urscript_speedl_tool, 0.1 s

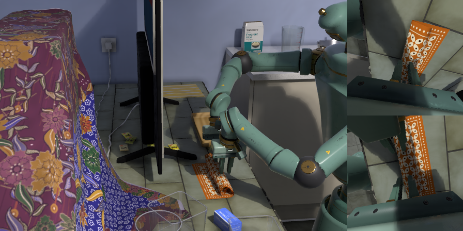R 164 719 1461, 3 96 -26, -99 -1 -15, 16. L 177 720 1375, -4 97 25, -99 -1 -15, 16. Base. Camera 776, 0 35 94, 100 0 0

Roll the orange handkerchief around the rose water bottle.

speedl(in_tool([-0.008, 0.093, 0.004, 0.04, 0.00, -0.07]), a=5) # right
rq_move(217) # right
speedl(in_tool([0.001, 0.093, 0.007, 0.00, 0.00, 0.00]), a=5) # left
rq_move(218) # left
set_base([0.000, 0.000, 0.00])
